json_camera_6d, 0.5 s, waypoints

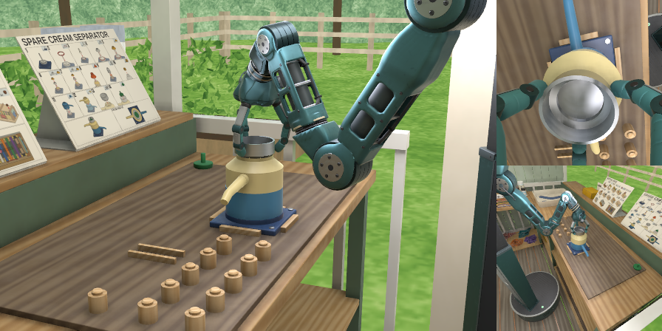R 14 -46 1360, -5 94 35, 44 34 -83, 81, tips 0 -50 152, 42 24 152, -42 24 152. Base. Camera 491, 0 -97 -26
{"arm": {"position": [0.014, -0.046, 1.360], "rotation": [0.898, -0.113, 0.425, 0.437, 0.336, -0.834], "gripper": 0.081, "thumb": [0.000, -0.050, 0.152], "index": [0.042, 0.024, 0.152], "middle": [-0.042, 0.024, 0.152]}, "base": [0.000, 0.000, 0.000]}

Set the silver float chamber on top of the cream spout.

{"arm": {"position": [0.014, -0.041, 1.361], "rotation": [0.898, -0.113, 0.425, 0.438, 0.336, -0.834], "gripper": 0.090, "thumb": [0.000, -0.055, 0.152], "index": [0.047, 0.027, 0.152], "middle": [-0.047, 0.027, 0.152]}, "base": [0.000, 0.000, 0.000]}
